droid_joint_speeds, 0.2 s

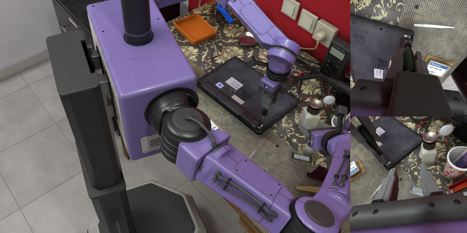R joints 84 67 73 103 -28 -41 112, 511 -168 178, 20 79 -58, 97 -24 0, 42. L joints 88 15 79 94 59 95 165, 449 -20 161, -1 0 -100, -90 -43 0, 23. Torso joints 785. Base. Camera -107 -685 1096, 21 59 -78, 94 -34 -1

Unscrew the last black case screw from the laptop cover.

[0.00, 0.01, 0.00, 0.01, -0.01, 0.01, 0.00, 0.55, 0.08, 0.02, -0.03, 0.03, 0.13, -0.04, -0.65, 1.00, 0.000, 0.000, 0.000, 0.00]
